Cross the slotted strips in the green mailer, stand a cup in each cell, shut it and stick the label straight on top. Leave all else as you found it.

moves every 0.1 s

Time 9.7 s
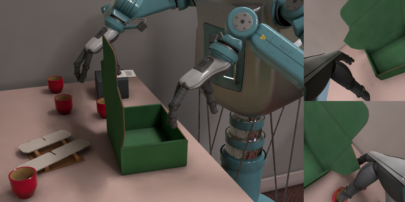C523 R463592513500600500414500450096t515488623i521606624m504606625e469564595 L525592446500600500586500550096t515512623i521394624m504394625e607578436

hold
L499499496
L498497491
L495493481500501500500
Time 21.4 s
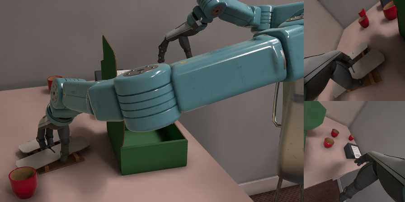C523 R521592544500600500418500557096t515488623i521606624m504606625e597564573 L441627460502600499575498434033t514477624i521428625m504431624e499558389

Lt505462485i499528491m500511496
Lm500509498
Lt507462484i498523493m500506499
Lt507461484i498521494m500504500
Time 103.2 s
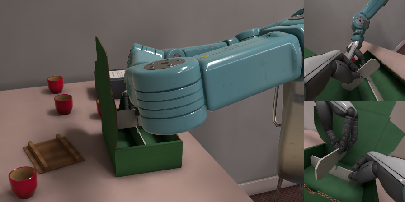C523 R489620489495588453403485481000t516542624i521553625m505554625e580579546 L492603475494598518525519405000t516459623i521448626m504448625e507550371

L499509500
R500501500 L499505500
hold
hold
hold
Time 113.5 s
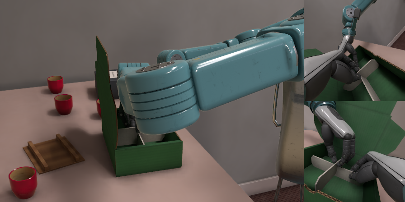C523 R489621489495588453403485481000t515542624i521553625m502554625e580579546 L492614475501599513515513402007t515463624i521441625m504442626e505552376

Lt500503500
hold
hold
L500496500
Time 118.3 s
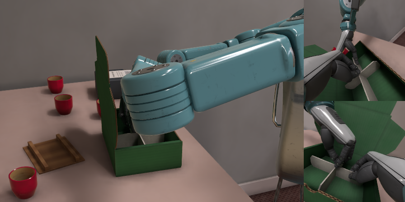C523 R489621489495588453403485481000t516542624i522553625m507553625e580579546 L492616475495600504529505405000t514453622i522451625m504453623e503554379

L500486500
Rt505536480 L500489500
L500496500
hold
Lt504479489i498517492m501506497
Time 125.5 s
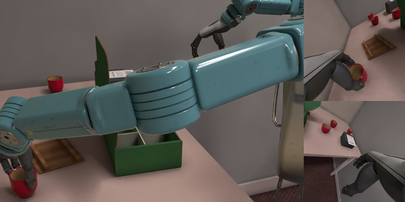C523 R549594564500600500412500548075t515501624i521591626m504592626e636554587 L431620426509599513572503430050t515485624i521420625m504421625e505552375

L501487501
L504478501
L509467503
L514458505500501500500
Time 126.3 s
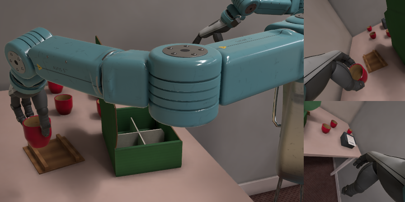C523 R549594564500600500412500548075t515501624i521591626m504592626e636554587 L442588430509599512570503429050t515486624i521420625m504421625e511544365

L524449510500502499500
L524450510500503499500
L524450511500503499500
L525451511501503500500
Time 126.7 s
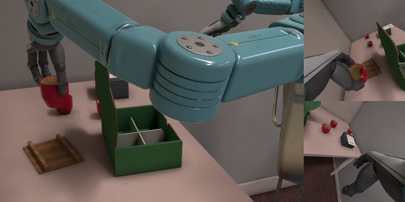C523 R549594564500600500412500548075t515501624i521591626m504592626e636554587 L452567435510599512568502426050t515486624i521420625m504421625e513540363

L527452513500503500500
Re500500500 L529453513500503499500e498487504
L531455515500504499500
L534457517500505500500
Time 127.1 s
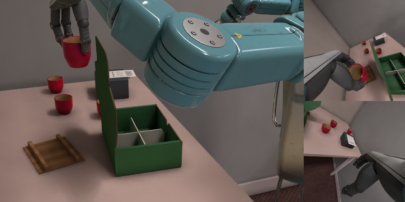C523 R549594564500600500412500548075t515501624i521591626m504592626e636554587 L465547440510599512564503423050t515486624i521420625m504421625e512536365

L538466520500506500500
L543478523500507500500
L544497524500507499500
L540518524500507499500
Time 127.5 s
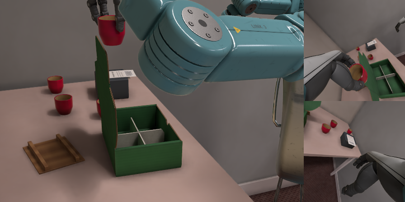C523 R550594564500600500412500548075t515501624i521591626m504592626e636554587 L482541450511599510556502417050t515486624i521420625m504421625e511533367

L534535521501506499500
L528545518501505499500
L523550515500505500500
L519552514500504500500
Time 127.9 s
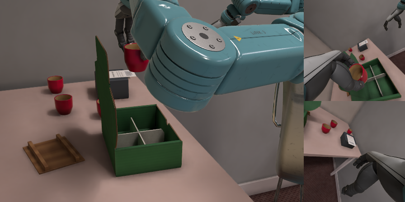C523 R549594564500600500412500548075t515501624i521591626m504592626e636554587 L493557456512599510551502414050t515486624i521420625m504421625e512537364

L517553513500503499500
L516553512501503499500
L514553511501503500500
L513552510e497506503
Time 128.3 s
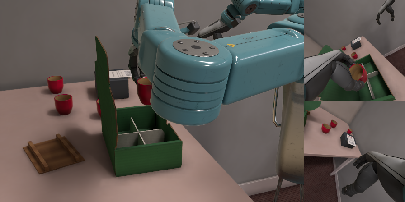C523 R549594564500600500412500548075t515501624i521591626m504592626e636554587 L500583462513599510547503412050t515486624i521420625m504421625e513542364

L512547509500502500500
L509537507
L506527505
L503515502
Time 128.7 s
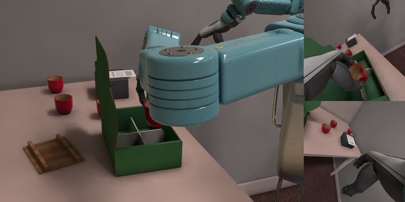C523 R549594564500600500412500548075t515501624i521591626m504592626e636554587 L503597465513599509545503411050t515486624i521420625m504421625e511544366

L502507501
hold
hold
hold
L499502499
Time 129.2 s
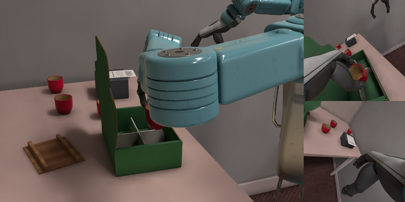C523 R549594564500600500412500548075t515501624i521591626m504592626e636554587 L504598465513599510545503411050t515486624i521420625m504421625e511544366

L499506498
L499514498
L499521498
L499527499
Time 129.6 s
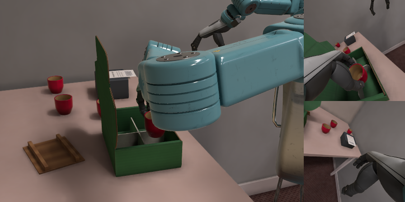C523 R550594564500600500412500548075t515501624i521591626m504592626e636554587 L503603464513599509545503411050t515486624i521420625m504421625e511546366

L500531500
L500530500
L500526500
L500519500
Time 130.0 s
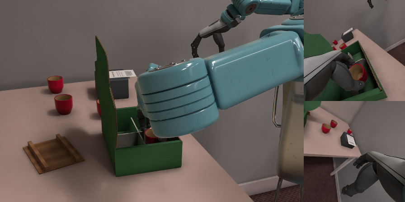C523 R549594564500600500412500548075t515501624i521591626m504592626e636554587 L503616464513599509545503411050t515486624i521420625m504421625e510549368

L500513500
L501508500
L500505500
hold
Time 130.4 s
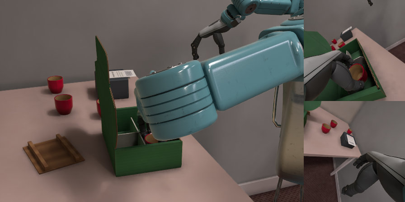C523 R549594564500600500412500548075t515501624i521591626m504592626e636554587 L503620464513599510545503411050t515486624i521420625m504421625e509551368

Lt502486498i498509499
hold
hold
Lt500493500i500504500m500503500
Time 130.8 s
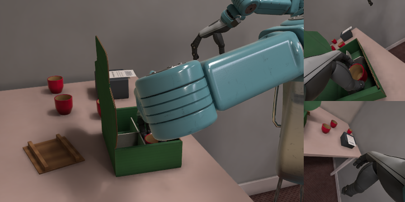C523 R549594564500600500412500548075t515501624i521591626m504592626e636554587 L503620464513599509545503411050t516486624i520420625m504421625e509551369

Lt499500500i501500500m501500500
Lt499501500i501499500m500499500
Lt500501500i501498500m500498500
Lt500502500i500498500m500498500
Lt500502500i500497500m500497500
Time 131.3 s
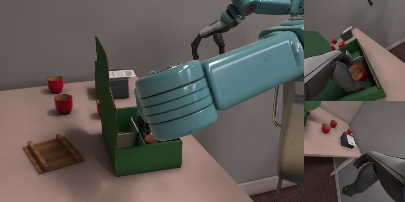C523 R549594564500600500412500548075t515501624i521591626m504592626e636554587 L503620464513599509545503411055t516488624i521417625m504419625e509551369

Lt500505500i500496500m500495500
Lt499504500i500498500
hold
hold
L500499500
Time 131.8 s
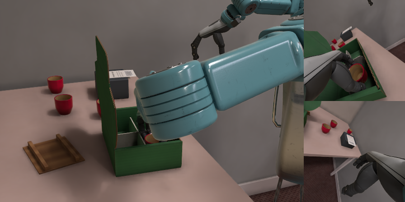C523 R549594564500600500412500548075t515501624i521591626m504592626e636554587 L503620464513599509545503411063t515492624i521414625m504414625e509551369

L500496500
L500490500
L500483500
L500474500
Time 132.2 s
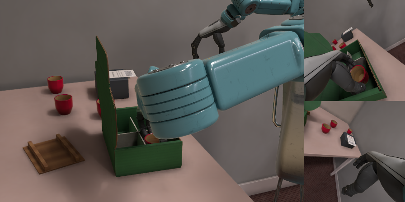C523 R549594564500600500412500548075t515501624i521591626m504592626e636554587 L503616464513599509545503411063t515492624i521414625m504414625e510550368

L500465500
L499456501497499501500
L497450502493495501500
L496448503490492502500e488480516
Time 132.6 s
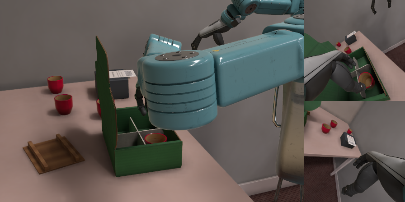C523 R550594564500600500412500548075t515501624i521591626m504592626e636554587 L503601464512599507547501412063t515492624i521414625m504414625e510545367

L494449503488490502500
L494455503488491502500
L496465502490493502500
L497478502494495501500
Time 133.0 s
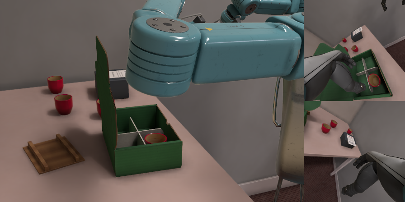C523 R549594564500600500412500548075t515501624i521591626m504592626e636554587 L500580465509599491559488420063t515492624i521414625m504414625e504536377

L499490501
L500498500499500500500
hold
hold
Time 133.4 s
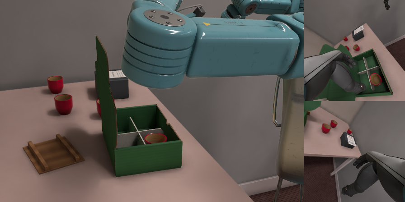C523 R549594564500600500412500548075t515501624i521591626m504592626e636554587 L500577465509599489560486421063t515492624i521414625m504414625e503535378

hold
hold
B501499503
B503495510
B505490520
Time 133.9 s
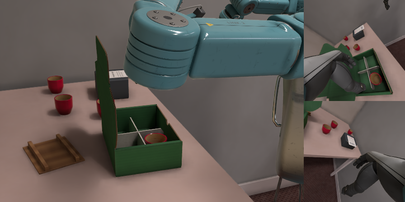C523 R547594564500600501411500546075t515501624i521591626m504592626e634554588 L500577464509599489562486423063t515492624i521414625m504414625e504535378

B508485531
B511481541
B513477550
B516474558
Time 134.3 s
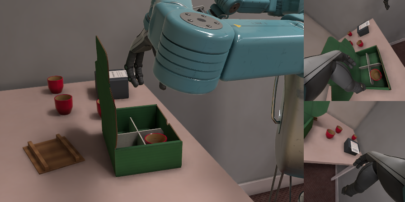C523 R534594563500600500406500533075t515501624i521591626m504592626e618554598 L500577458510599490572486432063t515492624i521414625m504414625e514535374

B518471564
B519469570
B520467574
B521465577
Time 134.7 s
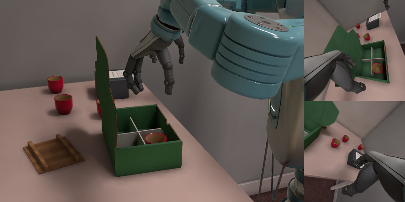C523 R512594558500600500401500512075t515501624i521591626m504592626e587554610 L502577448512599493585486449063t515492624i521414625m504414625e534535369

B522465578
B522465577
B521466575
B520468572
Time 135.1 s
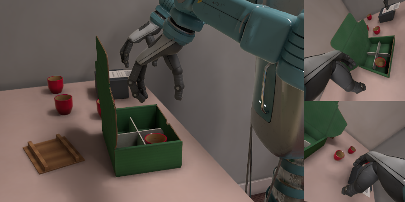C523 R490594548500600500401500488075t515501624i521591626m504592626e551554616 L506577439513599496594486470063t515492624i521414625m504414625e556535369

B519470568
B517472562
B515475554
B512479546
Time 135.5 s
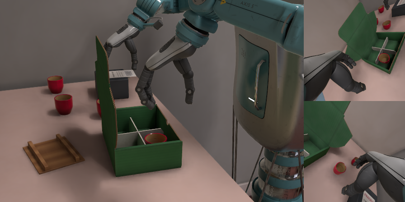C523 R475594536500600500404500470075t515501624i521591626m504592626e521554615 L511577432514599498598486488063t515492624i521414625m504414625e573535373

B509484536
L500500499 B507488526
B504493516
hold
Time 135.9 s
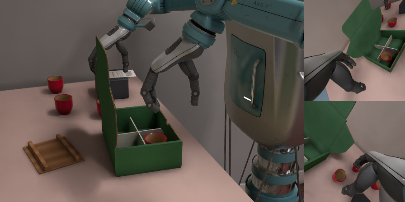C523 R469594531500600500407500464075t515501624i521591626m504592626e508554612 L513577429514599499599486495063t515492624i521414625m504414625e581535375

hold
hold
hold
R499501500
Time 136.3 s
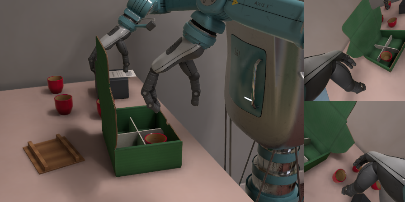C523 R470594531500600500407500464075t515501624i521591626m504592626e508554612 L513577429514599499599486495063t515492624i521414625m504414625e581535375

R495502500501498501500
R488504500503495503500
R476508500504491505500
R466512499505486505500
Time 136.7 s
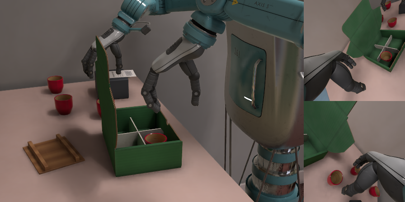C523 R462596531495600504411497455075t515501624i521591626m504592626e507555611 L513577429514599499599486495063t515492624i521414625m504414625e581535375

R458518500503481501500
R453521502500478497500
R450517506499478498500
R450511507498480501500
